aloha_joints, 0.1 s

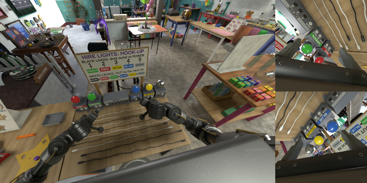R joints 21 26 -43 133 -25 -94 109, 489 -149 234, 76 3 -65, 36 82 45, 110. L joints 10 32 -36 133 -16 -90 104, 465 219 190, 69 4 -73, -50 75 -43, 110. Torso joints 935. Base. Camera 128 -16 768, 65 -14 -75, -21 -98 0
[0.169, 0.561, -0.629, 2.325, -0.277, -1.564, 1.817, 1.00, 0.361, 0.447, -0.753, 2.315, -0.443, -1.648, 1.902, 1.00, 0.935, 0.000, 0.000, 0.000]

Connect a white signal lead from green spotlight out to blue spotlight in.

[0.171, 0.572, -0.638, 2.341, -0.295, -1.572, 1.848, 1.00, 0.360, 0.451, -0.759, 2.332, -0.451, -1.661, 1.917, 1.00, 0.935, 0.041, -0.001, -0.059]
